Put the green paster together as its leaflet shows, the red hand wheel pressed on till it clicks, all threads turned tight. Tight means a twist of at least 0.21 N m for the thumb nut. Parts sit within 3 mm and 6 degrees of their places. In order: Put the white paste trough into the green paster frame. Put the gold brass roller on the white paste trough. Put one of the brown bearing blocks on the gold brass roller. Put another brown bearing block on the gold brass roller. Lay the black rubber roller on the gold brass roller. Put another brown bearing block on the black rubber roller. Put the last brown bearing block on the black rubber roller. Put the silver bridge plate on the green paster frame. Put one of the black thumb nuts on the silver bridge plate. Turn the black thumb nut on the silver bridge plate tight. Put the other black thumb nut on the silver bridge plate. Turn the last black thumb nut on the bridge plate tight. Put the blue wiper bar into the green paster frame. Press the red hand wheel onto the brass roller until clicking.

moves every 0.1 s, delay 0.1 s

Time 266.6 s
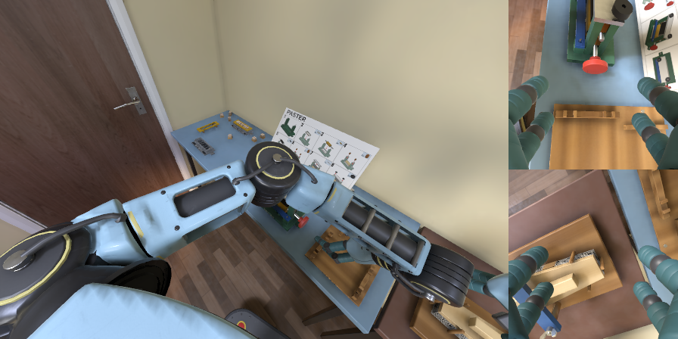C546 R608611258500600500472500596076t519454631i519546631m481546631r481454631e616555182 L553616302470572563574475563075t518546631i519454631m481455631r481545631e504555301

hold
hold
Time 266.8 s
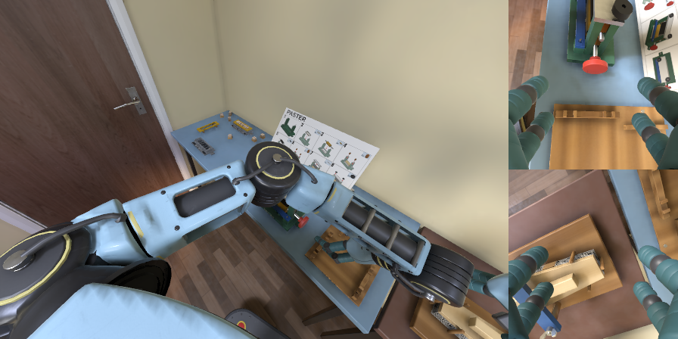C546 R608611258500600500472500596076t519454631i519546631m481546631r481454631e616555182 L553616302470572563574475563075t518546631i519454631m481455631r481545631e504555301

done
